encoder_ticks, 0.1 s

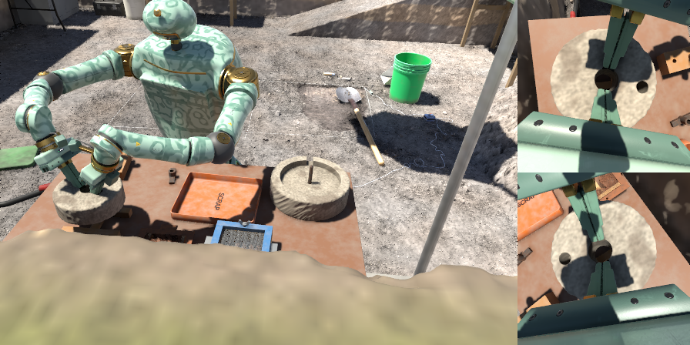R joints 106 20 -82 70 -102 90 -69, 642 -27 145, 0 47 -88, 100 1 0, 1. L joints 95 19 -61 72 122 -106 -8, 641 39 144, 1 -47 -88, -100 0 -1, 1. Torso joints 166. Base. Camera 1254 827 863, -73 -34 -59, -43 90 2
3258,2277,1112,2840,893,3070,1259,1,3125,2261,1351,2862,3434,844,1960,1,166,0,0,2048

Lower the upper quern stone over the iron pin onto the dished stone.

3302,2290,1121,2854,905,3110,1263,30,3173,2263,1350,2875,3485,812,2002,30,167,0,0,2048
